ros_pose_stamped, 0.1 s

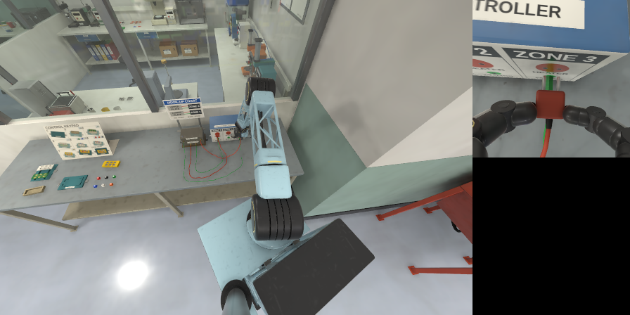R 827 -342 926, 41 -21 -89, -37 -93 5, 29, tips 0 -29 158, 30 127 155, 0 24 159, -30 127 155. Camera 3 167 1970, 50 -28 -82, -49 -87 0
pose: {position: {x: 0.8273, y: -0.3415, z: 0.9258}, orientation: {x: 0.955, y: -0.179, z: 0.226, w: 0.066}}
gripper: {position: 0.0291}
thumb: {thumb_x: 0.0000, thumb_y: -0.0288, thumb_z: 0.1579}
index: {index_x: 0.0303, index_y: 0.1267, index_z: 0.1551}
middle: {middle_x: 0.0000, middle_y: 0.0236, middle_z: 0.1586}
ring: {ring_x: -0.0303, ring_y: 0.1265, ring_z: 0.1551}

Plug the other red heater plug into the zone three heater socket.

pose: {position: {x: 0.8331, y: -0.3436, z: 0.9266}, orientation: {x: 0.956, y: -0.177, z: 0.226, w: 0.066}}
gripper: {position: 0.0146}
thumb: {thumb_x: 0.0000, thumb_y: -0.0108, thumb_z: 0.1488}
index: {index_x: 0.0303, index_y: 0.1267, index_z: 0.1553}
middle: {middle_x: 0.0000, middle_y: -0.0039, middle_z: 0.1431}
